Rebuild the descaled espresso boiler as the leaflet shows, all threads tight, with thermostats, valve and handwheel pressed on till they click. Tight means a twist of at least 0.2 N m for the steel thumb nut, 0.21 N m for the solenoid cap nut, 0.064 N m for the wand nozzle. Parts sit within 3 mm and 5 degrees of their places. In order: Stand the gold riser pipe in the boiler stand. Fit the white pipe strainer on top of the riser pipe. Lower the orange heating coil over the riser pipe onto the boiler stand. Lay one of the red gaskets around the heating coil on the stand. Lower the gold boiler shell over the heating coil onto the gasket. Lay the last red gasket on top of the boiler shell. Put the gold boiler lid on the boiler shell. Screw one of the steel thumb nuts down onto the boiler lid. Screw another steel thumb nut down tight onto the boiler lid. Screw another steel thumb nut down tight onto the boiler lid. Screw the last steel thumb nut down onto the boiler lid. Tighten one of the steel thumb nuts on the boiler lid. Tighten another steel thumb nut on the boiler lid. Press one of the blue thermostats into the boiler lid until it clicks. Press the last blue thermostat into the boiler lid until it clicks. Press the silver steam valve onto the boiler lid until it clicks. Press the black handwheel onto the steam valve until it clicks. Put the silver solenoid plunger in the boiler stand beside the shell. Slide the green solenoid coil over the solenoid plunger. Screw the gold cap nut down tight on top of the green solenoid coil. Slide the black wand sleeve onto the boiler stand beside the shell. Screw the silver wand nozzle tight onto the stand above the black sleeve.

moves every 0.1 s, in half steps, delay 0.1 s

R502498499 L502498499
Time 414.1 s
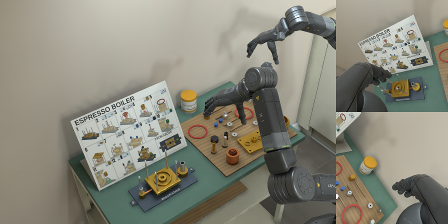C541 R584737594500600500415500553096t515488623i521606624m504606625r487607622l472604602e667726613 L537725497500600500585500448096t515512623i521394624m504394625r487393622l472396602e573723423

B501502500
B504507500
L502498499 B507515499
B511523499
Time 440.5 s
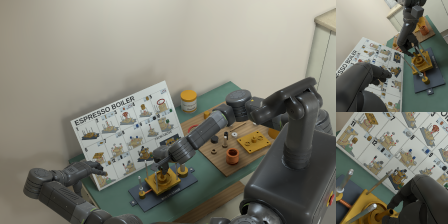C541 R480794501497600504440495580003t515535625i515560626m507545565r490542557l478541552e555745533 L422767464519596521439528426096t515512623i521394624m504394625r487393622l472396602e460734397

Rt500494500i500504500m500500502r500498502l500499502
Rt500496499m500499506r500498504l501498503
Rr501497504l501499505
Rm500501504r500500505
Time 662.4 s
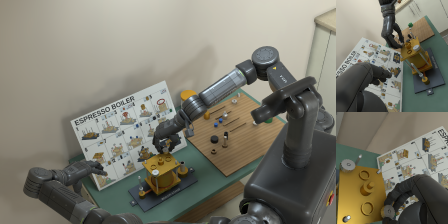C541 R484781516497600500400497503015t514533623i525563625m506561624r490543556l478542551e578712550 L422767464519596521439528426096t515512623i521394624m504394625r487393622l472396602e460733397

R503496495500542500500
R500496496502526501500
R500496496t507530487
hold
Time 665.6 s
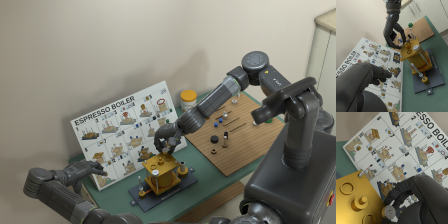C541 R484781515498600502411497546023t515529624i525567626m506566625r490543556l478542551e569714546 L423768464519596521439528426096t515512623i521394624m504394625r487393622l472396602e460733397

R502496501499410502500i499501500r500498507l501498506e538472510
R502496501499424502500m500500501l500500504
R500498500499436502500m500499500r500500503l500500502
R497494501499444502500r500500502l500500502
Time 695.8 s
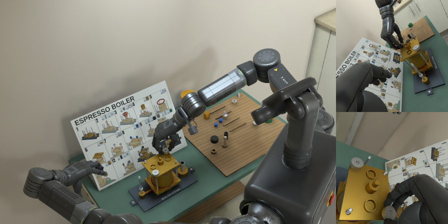C541 R484782515496600499401496487015t511532624i525562625m507562626r490541558l479540553e579715550 L423767464519596521439528426096t515512623i521394624m504394625r487393622l472396602e460733397

R502496501500524500500t511521493m499488495r500501499l500501499
R501496498500510500500m500490496l500501499
R501496498t511520493m500491496r500501499
Rt512520493r500501499
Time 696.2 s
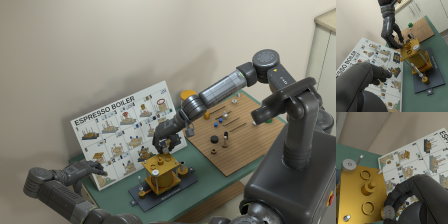C541 R484782516496600500400496500015t512532624i524562625m506561625r490542557l478542551e579715550 L423767464519596521439528426096t515512623i521394624m504394625r487393622l472396602e460733397

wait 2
R502496497500518500500
R502496497500532500500
R502496497500526500500
Rt513520493i497489496
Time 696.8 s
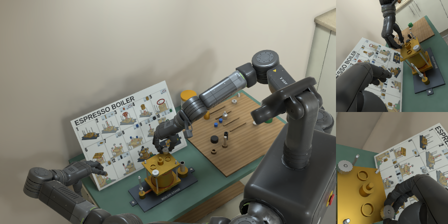C541 R484782516496600500401496510015t512532624i524562626m506561625r490543556l478542551e578716550 L423767464519596521439528426096t515512623i521394624m504394625r487393622l472396602e460733397

hold
hold
R501496494500516500500t514521492i498487495
R501496494500528500500
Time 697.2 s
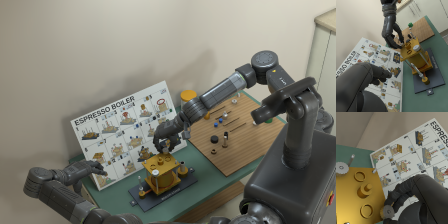C541 R484782516496600500401496514014t512532624i524563626m506560625r490543556l478542551e578716550 L423767464519596521439528426096t515512623i521394624m504394625r487393622l472396602e460733397

R501496494500522500500t514522492
Rt514523491i497486495
Ri496486495
R501496494500502500500
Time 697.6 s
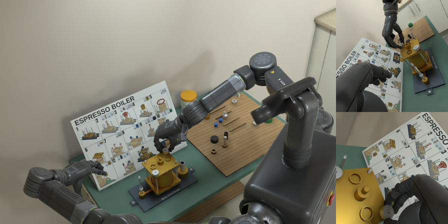C541 R484782516497600501404496527013t512533624i525563625m506558624r490543556l478542551e576717549 L423767464519596521439528426096t515512623i521394624m504394625r487393622l472396602e460733397

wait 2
R501496494500500500500t508511497i498493498m500497499
R501496494500496500500t501500500i501500500m500499500
R501496494500484500500t500499500i500501500m500501500
R501498494498470499500t501498500i500502500m500502500
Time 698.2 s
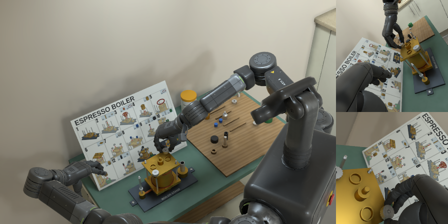C541 R484782516496600501404496526014t510532624i524563626m506559625r490543556l478542551e576717549 L423767464519596521439528426096t515512623i521394624m504394625r487393622l472396602e460733397

R501498494498452499500t501498500i500502500e514484503
R501498494500436500500t501498500i500502500m500503500
R501496494500444500500t502495500i500505499m501508500r500500503l500499503e506476501
R501498498500470500500t503495500i499503500m501508500r500499504
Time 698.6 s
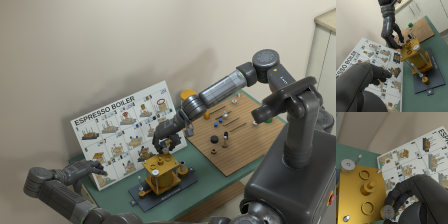C541 R484781515497600500400497495020t511530624i525566626m506562625r490543556l478542551e579715550 L423767464519596521439528426096t515512623i521394624m504394625r487393622l472396602e460733397

Rt503497500i499501500m501507500r500498507l501498506
Rm500502500l500499503
Rm500499501r500500503l500500503
Rt501502501i500497500r500500504l501499503
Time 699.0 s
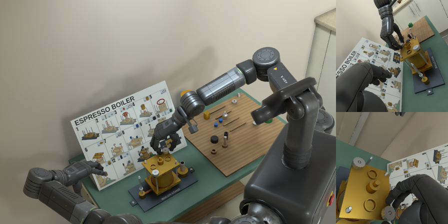C541 R484781515497600499402497482029t514526624i524569625m507570625r490541563l478540556e579713550 L423767464519596521439528426096t515512623i521394624m504394625r487393622l472396602e460733397

Rt501504500i500495500m500493500l501499503
R502498501499502502500t500504500i500495500m500495500r500499502
Rt500505500i500495500m500495500
R502498501500504500500i500499500m500495500
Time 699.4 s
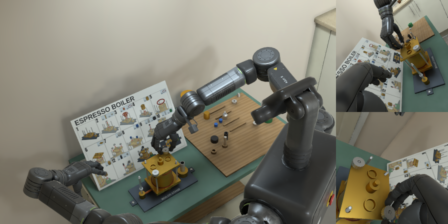C541 R484781515497600499402497482021t515529624i524565626m506564625r490540566l479539559e579713550 L423767464519596521439528426096t515512623i521394624m504394625r487393622l472396602e460733397

R503498499501508498500t500500499i500498500m500499500
R501500498501516498500t502517494i498490496m499492496r500500498l500500499
R502500497500540500500t504531486i497481493m499486492r500500497l500500497e496522500
R504498498502558501500t504530488i497483494r500500497l501500497
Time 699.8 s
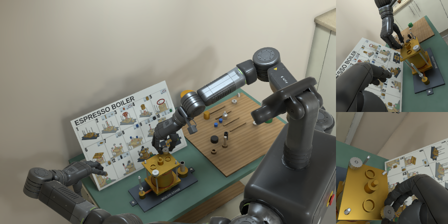C541 R484781516497600499401497489017t515531624i524564626m506562625r490540566l479539559e579713550 L423767464519596521439528426096t515512623i521394624m504394625r487393622l472396602e460733397

R503496499501546503500t506532485i497482493m499486493r500500497
Rt509535483i497480492m499482491r500500497l501501497
Rt512538480i497479491m499480490r500500497
Rr500500497l500500498
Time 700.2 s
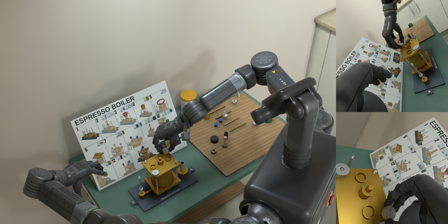C541 R484782515496600500401496516014t509533623i524561625m505562624r490540562l479539556e578717550 L422767464519596521439528426096t515512623i521394624m504394625r487393622l472396602e460733397

R500496500t511534483i495481492m501485493r500501497l500500498
R499496497500504500500t510530486i493482492m503495497l500500498
R498496496500516500500t509527489i493483494m503497499r500501498l500501498
R497496494500528500500t507523490i494484494m502499499
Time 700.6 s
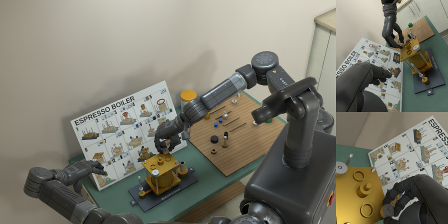C541 R484782516496600501402496518010t514534623i527563625m504554622r490541558l479540553e578717550 L423767464519596521439528426096t515512623i521394624m504394625r487393622l472396602e460733397

R498496492500522500500t507522492i495484495m501499500r499501499l500501499
Rt507520493i495485495m501499500r499501499l500501499
Rt509518493i495484494
Rt510518493i496486495r500501499
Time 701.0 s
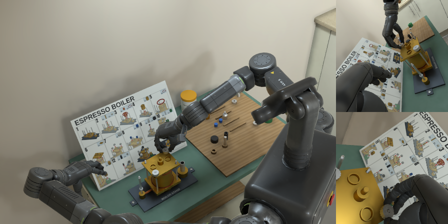C541 R484782516497600501405496531012t512533623i525563626m506557623r490542557l478541551e576718549 L423767464519596521439528426096t515512623i521394624m504394625r487393622l472396602e460733397

Rt510518494m500498499r500502499
R498496495500510500500t510523491i497483493m500496498
R499496495500526500500t511525490i497481493m500495498
R499496495500528500500t511526489
R499496495500516500500t512527489i495481493
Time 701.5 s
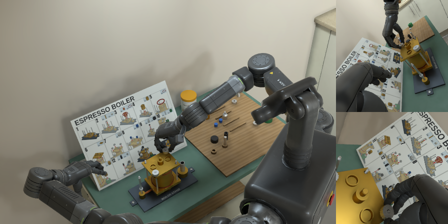C541 R484782516497600502408497538012t511533623i525563625m506557623r490543556l478541551e574719548 L423767464519596521439528426096t515512623i521394624m504394625r487393622l472396602e460733397

Rt514527489
hold
Rt515525490i496482493m500496498
R499496493499502502500t515523491i497483493m500498499
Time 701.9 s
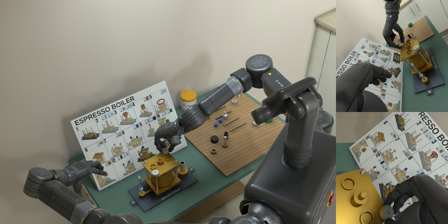C541 R484782516497600502411496545012t511533623i524563626m506557623r490543556l478541551e573719548 L423767464519596521439528426096t515512623i521394624m504394625r487393622l472396602e460733397

R499496493500514500500t514522491
R498496492500522500500t514521492m500499500
R497496489500518500500t513522491
Rt514524490m500498499
